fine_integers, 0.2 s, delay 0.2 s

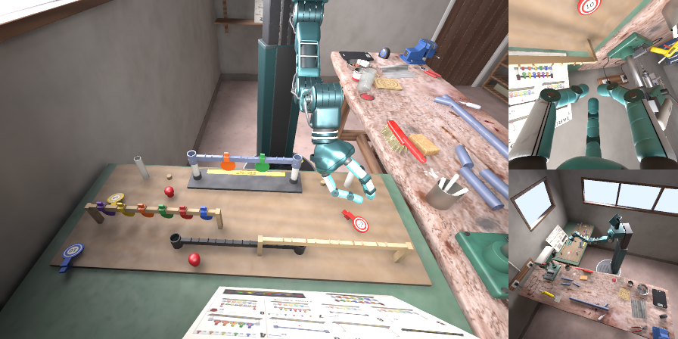R 755 -140 188, 71 47 -53, 4 72 69, 17, tips 0 -17 152, 14 8 152, -14 8 152. Base. Camera 1010 -493 612, -68 21 -71, 29 96 1
75527,-14032,18845,4093,22244,8701,1682,0,-1710,15218,1421,820,15197,-1439,831,15245,0,0,0

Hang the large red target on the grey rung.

73710,-12991,15853,-259,24974,6728,2995,0,-2363,15217,2013,1200,15203,-2031,1211,15251,-19,0,2
